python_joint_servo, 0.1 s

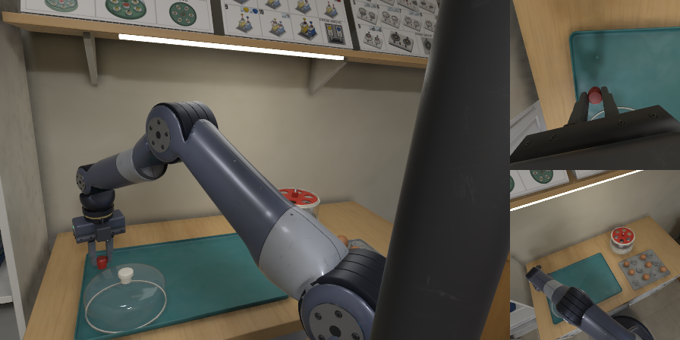R joints -13 67 45 -1 63 16, 686 135 53, 8 0 -100, -5 -100 0, 26. Torso joints 572. Base. Camera -106 333 540, 72 -63 -29, -65 -76 7
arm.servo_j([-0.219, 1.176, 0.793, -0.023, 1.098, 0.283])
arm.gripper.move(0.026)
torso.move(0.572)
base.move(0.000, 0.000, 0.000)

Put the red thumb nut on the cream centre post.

arm.servo_j([-0.219, 1.142, 0.784, -0.023, 1.144, 0.281])
arm.gripper.move(0.000)
